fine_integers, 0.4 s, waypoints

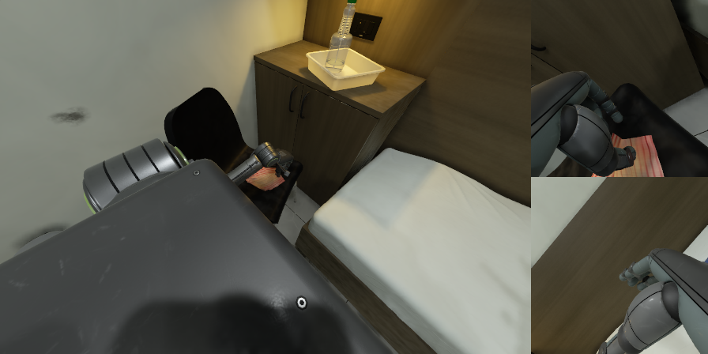R 669 -518 761, 65 76 -1, 75 -65 13, 114, tips 18 -13 147, 25 124 148, 5 125 149, -15 125 145, -33 123 122. L 540 431 509, 4 11 -99, -99 -12 -5, 25, tips 18 -26 148, 18 -86 150, 7 -52 88, -12 -48 78, -25 -47 70. Camera 102 56 1202, 40 46 -79, 76 -66 0
66898,-51820,76084,-17030,-9173,-17858,11420,1775,-1265,14699,2509,12407,14843,470,12464,14914,-1493,12508,14473,-3343,12295,12239,54010,43096,50901,-22798,20076,662,2524,1752,-2617,14782,1779,-8623,14966,744,-5219,8754,-1164,-4818,7834,-2510,-4684,7028

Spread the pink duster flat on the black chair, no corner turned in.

66901,-51826,76072,-17024,-9185,-17868,11420,1774,-1264,14699,2510,12406,14843,469,12463,14914,-1494,12507,14473,-3343,12294,12240,53871,44010,50354,-27224,11642,535,2502,1741,-2633,14782,1758,-8562,14962,746,-5212,8867,-1169,-4832,7817,-2556,-4702,6965
